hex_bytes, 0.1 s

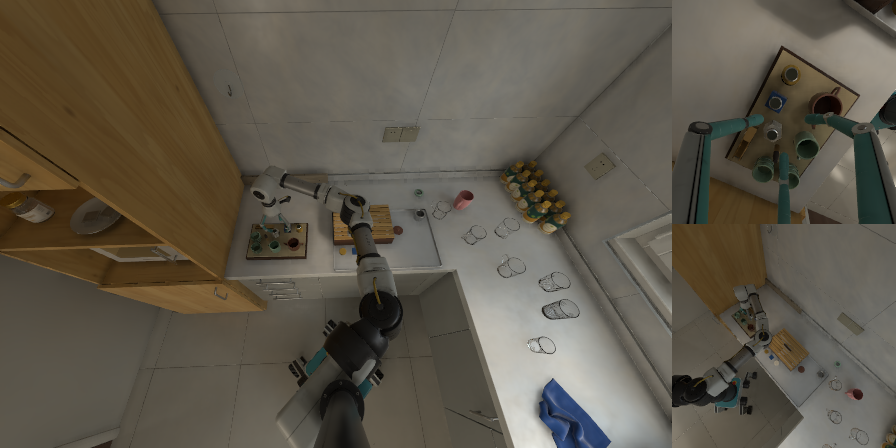R -279 954 555, -1 100 0, 1 0 -100, 72, tips 0 -42 199, 36 22 199, -37 21 199. Base. Head -46 59. Camera 1074, 0 86 51, 100 0 0

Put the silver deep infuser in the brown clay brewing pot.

9297CE7F3800800800970800800800800800800800800800800800800800800
